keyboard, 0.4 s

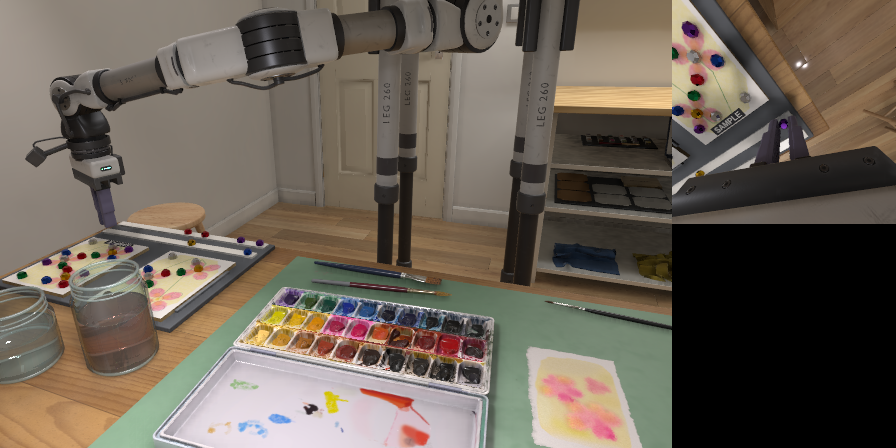R -435 314 835, 1 100 1, -70 0 71, 12. Base. Camera 350, -1 37 93, 100 3 0

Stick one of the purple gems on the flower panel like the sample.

> d35 r7 s59 x12
